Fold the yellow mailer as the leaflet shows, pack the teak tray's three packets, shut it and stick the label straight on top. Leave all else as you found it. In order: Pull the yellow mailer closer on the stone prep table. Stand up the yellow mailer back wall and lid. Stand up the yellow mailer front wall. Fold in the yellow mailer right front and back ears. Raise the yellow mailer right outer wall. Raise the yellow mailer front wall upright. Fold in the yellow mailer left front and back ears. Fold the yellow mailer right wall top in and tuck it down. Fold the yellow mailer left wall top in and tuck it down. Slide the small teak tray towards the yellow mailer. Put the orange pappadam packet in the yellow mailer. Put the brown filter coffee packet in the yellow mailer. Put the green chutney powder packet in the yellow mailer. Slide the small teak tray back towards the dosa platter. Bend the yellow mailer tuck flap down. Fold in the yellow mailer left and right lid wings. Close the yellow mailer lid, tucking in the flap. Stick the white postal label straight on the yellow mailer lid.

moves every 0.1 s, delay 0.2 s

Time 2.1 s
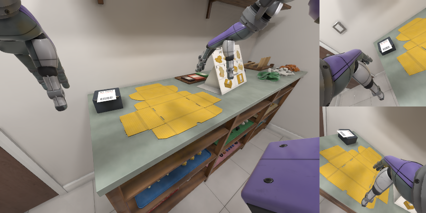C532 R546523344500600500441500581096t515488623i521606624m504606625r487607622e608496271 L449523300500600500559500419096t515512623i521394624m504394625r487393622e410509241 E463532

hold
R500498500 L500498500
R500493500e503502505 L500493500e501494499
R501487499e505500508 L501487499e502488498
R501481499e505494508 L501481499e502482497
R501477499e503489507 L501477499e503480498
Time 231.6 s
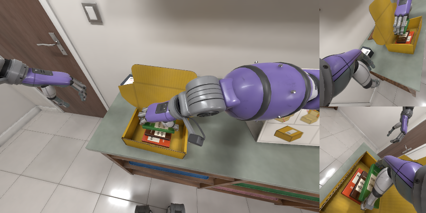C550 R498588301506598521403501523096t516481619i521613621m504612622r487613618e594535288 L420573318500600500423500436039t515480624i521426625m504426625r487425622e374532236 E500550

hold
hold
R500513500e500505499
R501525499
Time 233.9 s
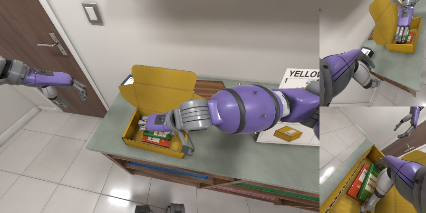C550 R498602301505598521403500523096t515476616i521617617m504618618r487618615e593544287 L420573318500600500423500436039t515480624i521426625m504426625r487425622e374532236 E500550

R507459501495500501500e511469498
R516455500490500502500e519463490
R531462497488500503500e533469475
R545478494489500503500i500501499e542483460
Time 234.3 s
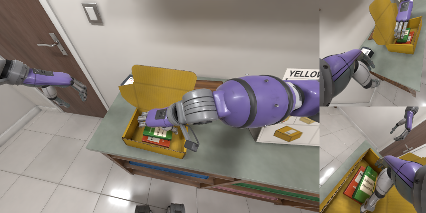C550 R500590301505598517403500523096t515476616i521617617m504618618r487618615e597533286 L420573318500600500423500436039t515480624i521426625m504426625r487425622e374532236 E500550

R554489492491500503500i500500501
R556494491493500502500t500502501i500499501m500498501r500498501
R557498489495501501500t500503501i500499500m500499500
R557499487497501500500t500510504i500496501m500497501r500496503
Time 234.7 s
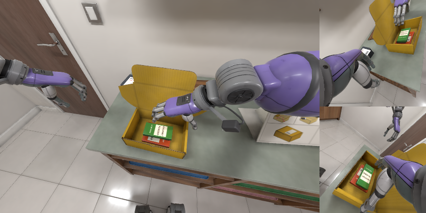C550 R518581298500600504403499523096t515476616i521618617m504618618r487618615e614529267 L420573318500600500423500436039t515480624i521426625m504426625r487425622e374532236 E500550

R556498486498501499500t500503502i500496503m500497503r500497502
R557498485499501499500t500503501i500498501m500499500r500497502
R557499485499502499500t500495498i500502500m500500501r500498501
R557499488t500500501i500497502m500495503r500496502
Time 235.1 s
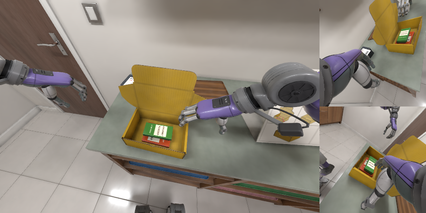C550 R540580292500600501403500525096t515482619i521614619m504615621r487614618e624529241 L420573318500600500423500436039t515480624i521426625m504426625r487425622e374532236 E500550

R555499499499505500500t500501501i500497502m500496503
R550498514499508500500t500503502i500494504m500495503r500497502
R537499533499512499500t500505503i500495503m500497502
R524499547500514499500t500506502i500497501m500498500r500498501
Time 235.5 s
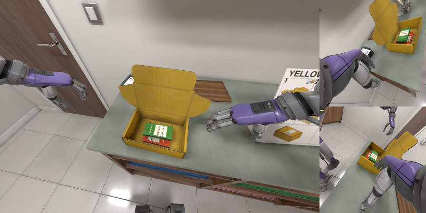C550 R563579290499600500405499530096t515482620i521612621m504611623r488610620e626528223 L420573318500600500423500436039t515480624i521426625m504426625r487425622e374532236 E500550

R515499556500516499500t500502501i500497502m500498501
R511499557500516499500t500503501i500498501r500498501
R506501557501516500500t500510503i500494502m500497501
R501504557502515502500t500502501i500499500m500499500e493499540
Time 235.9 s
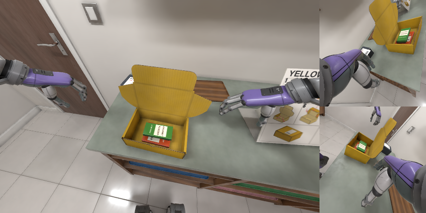C550 R572579308499600500412500548096t515486622i521607623m504608624r488608621e625529235 L420573318500600500423500436039t515480624i521426625m504426625r487425622e374532236 E500550

R491508554504513504500t500509502i500495501m500496500
R484510553506511504500t500498499i500501500m500498500r500497500
R477515551507509505500t500496499i500502500m500501501r500501500
R474516549507508506500m500502500r500501500
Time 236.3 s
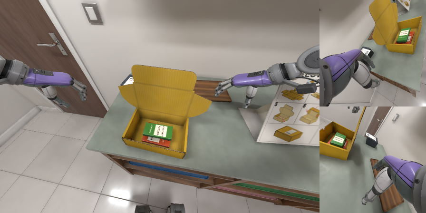C550 R571581334495600504424494565094t515494625i521603625m504604625r488606622e622529251 L420573318500600500423500436039t515480624i521426625m504426625r487425622e374532236 E500550

R471518546507507507500
R468518543507506506500e480509535
R464521539506505505500e478509534
R459522536506504505500e475511534
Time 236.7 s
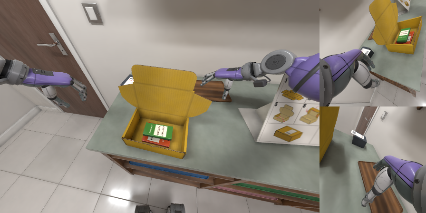C550 R561587351488599512431483571096t515488623i521606624m504606625r488607621e615533265 L420573318500600500423500436039t515480624i521426625m504426625r487425622e374532236 E500550

R457525530506503504500
R456525527506502504500
R454526526505502504500
R456524525505502504500
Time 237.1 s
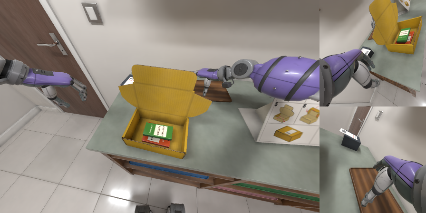C550 R545596365483597520436474573096t515488623i521606624m504606625r488607621e604539279 L420573318500600500423500436039t515480624i521426625m504426625r487425622e374532236 E500550

R471516516
R489507506
hold
hold
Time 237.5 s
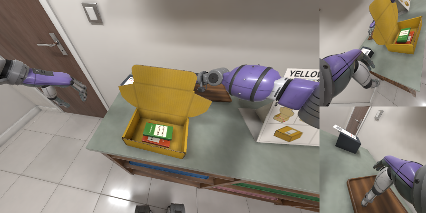C550 R531603373479595524439468572096t515488623i521606624m504606625r488607621e595544286 L420573318500600500423500436039t515480624i521426625m504426625r487425622e374532236 E500550

Ri500501500
R499500500t517508502i501507497m500503500
Rt548539497i502520490m500512498r499507498
Rt559569480i504530481m500533489r498521491
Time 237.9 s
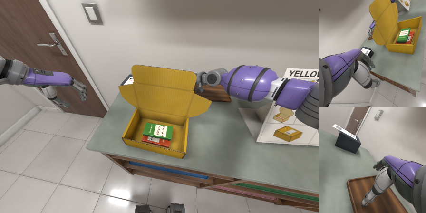C550 R531604373479595525439468572096t516488623i521606624m504606625r488607621e595544286 L420573318500600500423500436039t515480624i521426625m504426625r487425622e374532236 E500550

Rt537588460i505532474m500534485r496526486
Rt495581454i503519483m500529482r496526481
Rt478551470i502509490m500515488r497516486
Rt485519489i501503496m500506494r499506495
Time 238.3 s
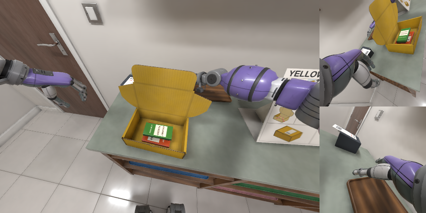C550 R530603373479595525439467572056t580567596i526637604m504641613r485631611e595544286 L420573318500600500423500436039t515480624i521426625m504426625r487425622e374532236 E500550

Rt494502501i501501499m500493506r500499502
Rt495493510i502492508m500446522r501474517
Rt488487514i503483514m501401498r505421512
Rt479482514i503480515m501405456r507401472
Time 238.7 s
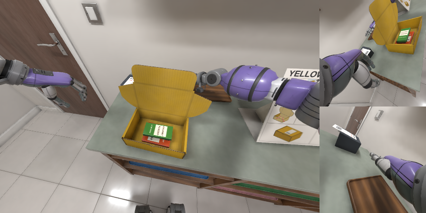C550 R530603373479595525439467572027t560600578i527639602m504645610r483639604e595544286 L420573318500600500423500436039t515480624i521426625m504426625r487425622e374532236 E500550

Rt480486509i501484510m500447440r505430440
Rt486490504i500489506
Rt494496500
Rt498497501i500495502m500501496r500501494
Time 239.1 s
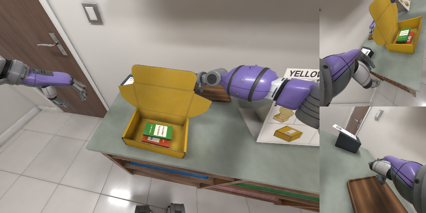C550 R530603373479595525439467572000t537582594i530617619m505540572r490536571e595544286 L420573318500600500423500436039t515480624i521426625m504426625r487425622e374532236 E500550

R500503500
R501514500t500499500
R501526500i499498500e494513501
R502529500
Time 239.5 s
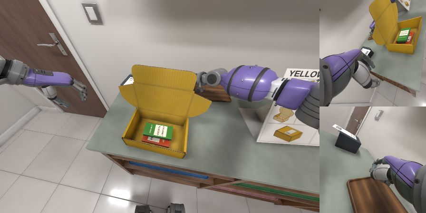C550 R530604373479595525439468572000t533578595i529611621m505541564r490538559e594545286 L420573318500600500423500436039t515480624i521426625m504426625r487425622e374532236 E500550

R502524500
R506516499
R509508499500501500500
R512503498500505500500
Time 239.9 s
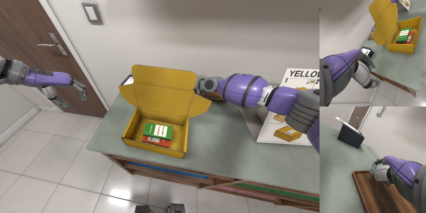C550 R531615373479595525439468572000t533578594i528609621m505541564r490538559e592551285 L420573318500600500423500436039t515480624i521426625m504426625r487425622e374532236 E500550

R514500496500508499500e509483499
R515500494499510499500
R514500493499510500500
R516501494499512500500
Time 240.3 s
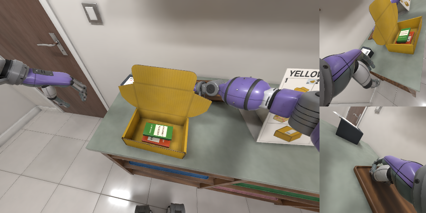C550 R537616372482595526446468578000t533578594i529610621m505541564r490538559e596547284 L420573318500600500423500436039t515480624i521426625m504426625r487425622e374532236 E500550

R520500494499514500500i500499501
R523499494499516500500
R524499494499518499500
R525500494500519499500i499498501
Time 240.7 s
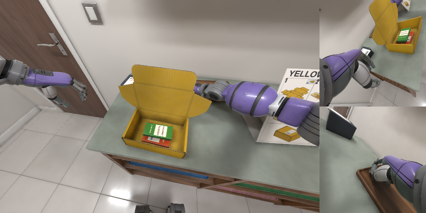C550 R544616370486595527459469586000t533578594i529611621m505541564r490538559e601555276 L420573318500600500423500436039t515480624i521426625m504426625r487425622e374532236 E500550

R524500494500518499500
R524500495499518500500e506506490
R522499496499518500500e504503493
R521499496499518500500i499499500
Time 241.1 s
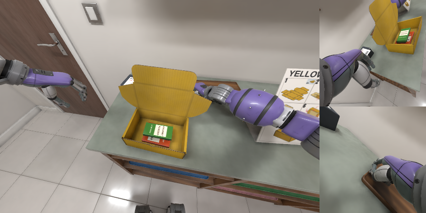C550 R554615367494595529482470594000t533578594i529610622m505541564r490538559e604560270 L420573318500600500423500436039t515480624i521426625m504426625r487425622e374532236 E500550

R520499496499517499500
R519500497499515500500i499500500
R516500498499513500500
R513500499499510500500
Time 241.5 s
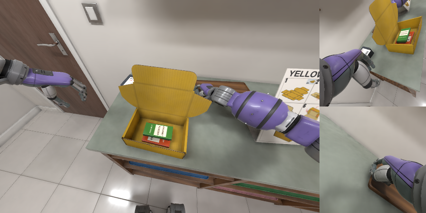C550 R563615365501596528505472596000t533578594i529609622m505541564r490538559e605562268 L420573318500600500423500436039t515480624i521426625m504426625r487425622e374532236 E500550

R506500499499506500500
Ri499500500
R500500500
hold
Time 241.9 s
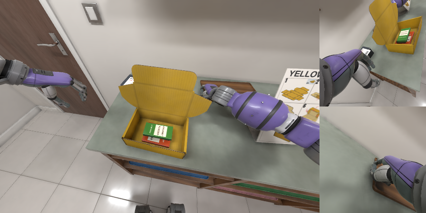C550 R567615365504596527517473595000t533578594i529609622m505541564r490538559e604562267 L420573318500600500423500436039t515480624i521426625m504426625r487425622e374532236 E500550

R502500500500501499500i499500499
R507500500500505500500
R512500500500509500500
R515500500499512500500i499500500
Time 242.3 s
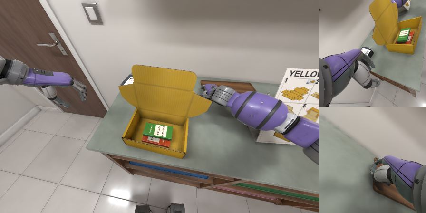C550 R569615365506596527521473594000t533578594i528609621m505541564r490538559e604563267 L420573318500600500423500436039t515480624i521426625m504426625r487425622e374532236 E500550

R516499500499513500500i499499501
R518499500499514500500
R521500501499516500500i500500501
R521500501499516501500i500502500e496500506
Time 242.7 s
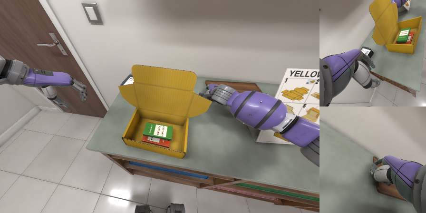C550 R575615365510597524536474590000t533578594i528608622m505541564r490538559e603563268 L420573318500600500423500436039t515480624i521426625m504426625r487425622e374532236 E500550

R522500502499517501500e495499507
R522499503499517500500
R522499503499517500500i500502499
R522499503499517500500
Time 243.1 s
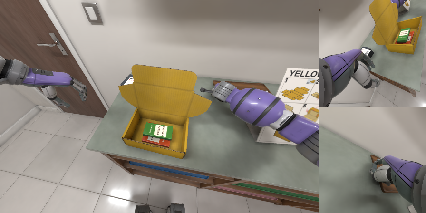C550 R584615365514597520556476579000t533578594i529610622m505541564r490538559e601564270 L420573318500600500423500436039t515480624i521426625m504426625r487425622e374532236 E500550

R522499504500516500500i500502499
R520499504500514500500i500501499
R519499504500513500500
R517499504499512501500i499500500
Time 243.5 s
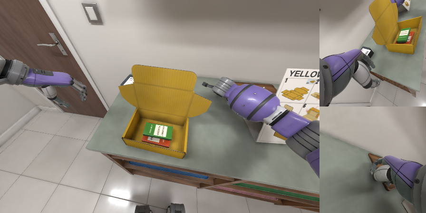C550 R593614366517597516572477565000t533578594i529611621m505541564r490538559e598564273 L420573318500600500423500436039t515480624i521426625m504426625r487425622e374532236 E500550

R511498503499510501500
R498491500500505500500
R487482494500499500500
R481471483500491500500e520489488
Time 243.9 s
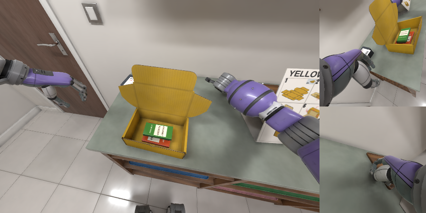C550 R597613367518598513580478555000t533578594i528610621m505541564r490538559e595564276 L420573318500600500423500436039t515480624i521426625m504426625r487425622e374532236 E500550

R480465474499485500500i500499500e530484479
R481464468499482501500
R482468466498481501500
R483475466498481501500i501500500
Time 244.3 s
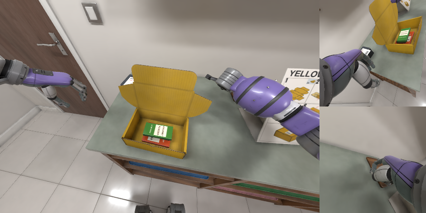C550 R589600358516598516570478568000t533578594i528610621m505541564r490538559e605558269 L420573318500600500423500436039t515480624i521426625m504426625r487425622e374532236 E500550

R484479466498481501500
R485483466498481501500
R485484467498481501500
R485485467498480501500
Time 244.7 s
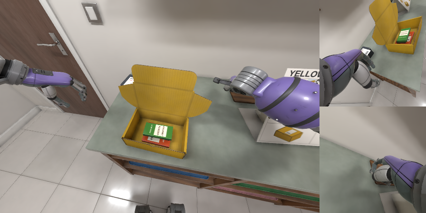C550 R582590345511598517550479584000t533578594i529610621m505541564r490538559e615552258 L420573318500600500423500436039t515480624i521426625m504426625r487425622e374532236 E500550

R486485468498480501500
R486485468498481501500
R488487473498483502500
R493492484
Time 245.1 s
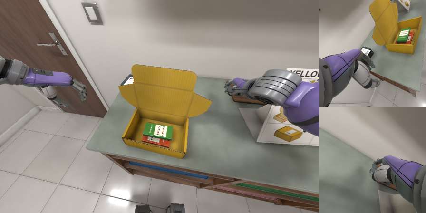C550 R576584332506598518525481595000t533578594i529610621m505541564r490538559e622543246 L420573318500600500423500436039t515480624i521426625m504426625r487425622e374532236 E500550

R497497494499496501500
hold
hold
B499501499
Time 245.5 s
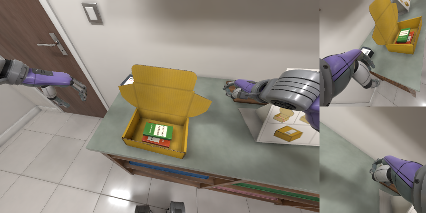C550 R574582327503599517517483597000t533578594i529610621m505541564r490538559e623539242 L420573318500600500423500436039t515480624i521426625m504426625r487425622e374532236 E500550

B493504496
B482509490
B470515483
B459521477
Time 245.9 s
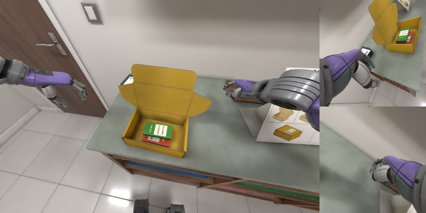C550 R574583327503599516517484597000t533578594i529610621m505541564r490538559e623539241 L419573318500600500423500436039t515480624i521426625m504426625r487425622e373532235 E500550

B450526472
B444530469
B441531467
B439532465
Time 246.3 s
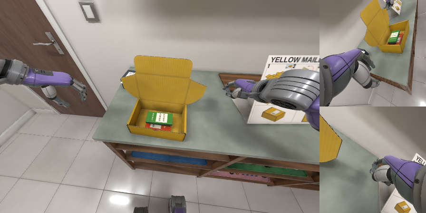C550 R574582328503599517517483597000t533578594i529610621m505541564r490538559e623539242 L420573318500600500423500436039t515480624i521426625m504426625r487425622e374532236 E500550

B442531466
B445530468
B450527472
B459521477
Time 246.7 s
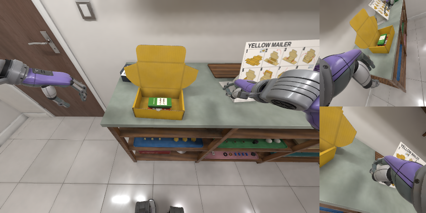C550 R575582328503599517517483597000t533578594i529610621m505541564r490538559e625539246 L420573318500600500423500436039t515480624i521426625m504426625r487425622e375532238 E500550

R501502503500500500500 B468516482
B480510488
B491505495
hold
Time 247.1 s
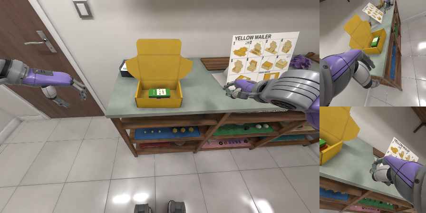C550 R575582328503598517517482597000t533578594i529610621m505541564r490538559e624539243 L420573319500600501423500436039t515480624i521426625m504426625r487425622e374532237 E500550

hold
hold
hold
R500499499
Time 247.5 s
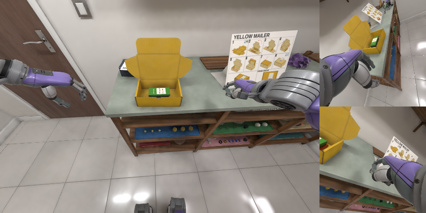C550 R574582328503599517517483597000t533578594i529610621m505541564r490538559e623539242 L420573318500600500423500436039t515480624i521426625m504426625r487425622e374532236 E500550

hold
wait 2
Rt499493508i498500501m500499504
Rt497471524i496498502m500500523r500497514
Rt491444531i494497502m499526552r499509545
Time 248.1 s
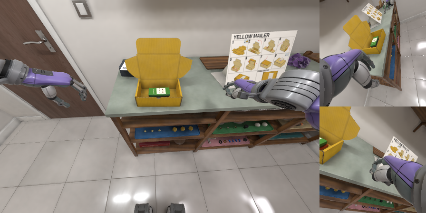C550 R575582328503598517517483597000t533578594i529610621m505541564r490538559e623539242 L420573318500600500423500436039t515480624i521426625m504426625r487425622e374532236 E500550

Rt488429522i494495502m499559554r498547561
Rt486438506i496497501r498564546
Rt490461497i498499501m500536509r499553517
Rt494482496m500518499
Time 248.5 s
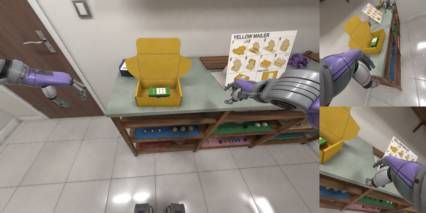C550 R575582328503598517517483597076t521506627i522606624m504588625r488576622e623539242 L420573318500600500423500436039t515480624i521426625m504426625r487425622e374532236 E500550

Rm500510499r500514498
hold
hold
hold
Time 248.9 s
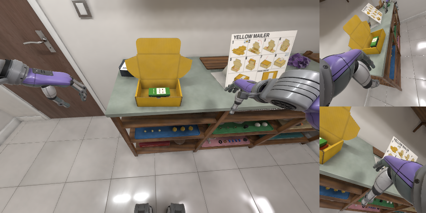C550 R575582328503598517517483597096t515489623i521606624m504605625r488603622e623539242 L420573318500600500423500436039t515480624i521426625m504426625r487425622e374532236 E500550

hold
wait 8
R490490506500499501500t500507501i500495501m500494500r500495500 L505496510500496497500
R481480512501498502500t500510501i500492501r500492500 L509493521499492494500i500501500
R475475516501497503500i500493501m500494501r500491500 L512492527499489492500
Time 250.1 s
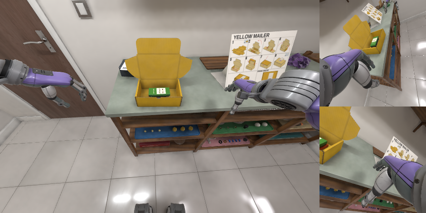C550 R573581328503599517517483597096t515490623i521604625m504604625r488605622e623540243 L420573320501600500425501434039t515480624i521426625m504426625r487425622e374533238 E500550

R476476516501497503500t500506500i500495500m500494500r500496500 L511492527499489492500t500499500i499500500r500501500
R476475515502497504500i500495500m500494500r500496500 L512491526499489493500i500501500m500501500
R475474515502497504500t500505500i500495500m500495500r500496500 L512490526499489493500i499500500m500501500
R476475516501497503500i500495500m500495500r500496500 L512491526500489492500i500501500
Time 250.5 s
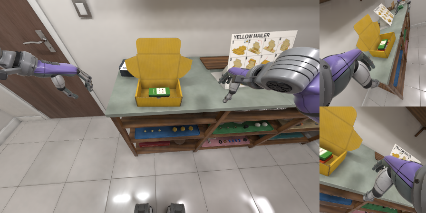C550 R563571335497598519514482597081t515500624i521595625m504596625r488597622e619544254 L425569330512599499436507424038t515480624i521426625m504426625r487426622e377541247 E500550

R475475516501497503500t500511500i500496500m500497500r500493500 L512491526500489492500
R475475516502497503500t500504500i500498500r500499500 L512492526499489492500
R476475515502497503500t500504500i500495500m500495500r500496500 L511492526499490493500r500501500
R476475515501497503500i500495500r500496500e483494526 L512491526500490493500t501495500i500502500m500501500
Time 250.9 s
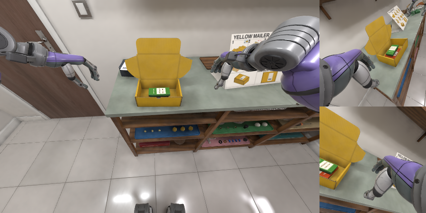C550 R553560341492598520510480598068t515508624i521590625m504592625r488591622e612546266 L431565341523597500450512415037t515479624i521427625m504427625r487426622e381546256 E500550

R476475515501497503500t500504500i500495500m500495500 L512491526500489492500t500499500i500501500
R475475515502497503500t500503500i500496500m500495500r500496500 L512491526500489492500t500495499i500503500m500502500
R476475515502498504500t500506500i500497500m500498500r500493500 L512492525499489492500t500501500i500500501m500501500r500501500
R476475516502498504500t501520498i500489499m500495499 L512492525499489493500i500499500
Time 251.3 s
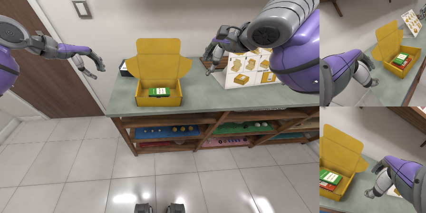C550 R543550347487597522507479598059t515511624i521584625m505585625r488586622e605543277 L436562352533594504464516408033t515477624i521429625m504428625r487427622e386548264 E500550

R475476518502497503500t500503500i500496500m499496500r500497500 L512492525500489493500i500499500
R472478521502496503500t499500500i500496500m499495500r500496500 L512492526500489493500
R470480524502497504500t499497501i500498501m500496501r500495500 L511491526500489492500i500501500
R467483529502497505500i500497500m500495500r500495500 L512491525499489492500
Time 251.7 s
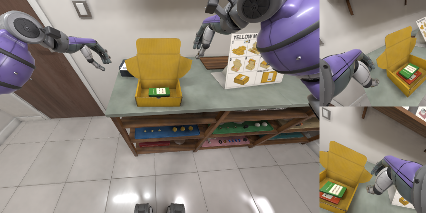C550 R532540355482596523504477597045t515519624i521578625m504580625r488580622e595540286 L441558362542590508481518403034t515477624i521428625m504429625r487428622e392550272 E500550

R463486534502496505500t500503500i500496500m500495500r500495500 L512491525499489492500t500499500r500501500e513497516
R461491538502495505500i500497500m500495500 L512492526499489493500m500501500
R461494540503496505500t501509498i500494499m500498499r500495500 L512492526500489493500i500501500m500501500
R462495540503496505500t500501500i500498500m500499500r500498500 L513492525500489493500
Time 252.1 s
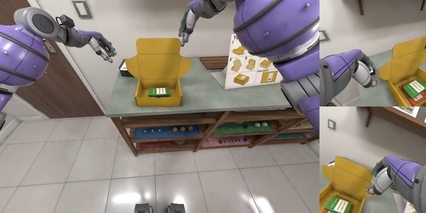C550 R517534368474594523500476597038t515520624i521573625m504574625r488574622e581537296 L446554373550585514498517401033t515477624i521429625m504429625r487429622e398549279 E500550

R465496537503496505500t500506499i500496499m500498499r500498500 L511492523500490493500
R477497524t501519495i500488497m500493499e478492507 L507494515500494495500
Rt500499500i500501500m500500501
R500499501t501510498i500495499m500497500
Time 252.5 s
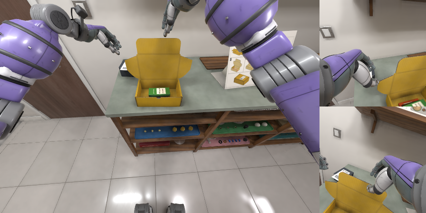C550 R504533382467592524496474596024t515530623i521566624m504571624r488571622e567534301 L451551382556580520512516402032t515477624i521430625m504429625r487429622e404548284 E500550

Rt499488503i500507502m500501501
L500501500
hold
L500501500
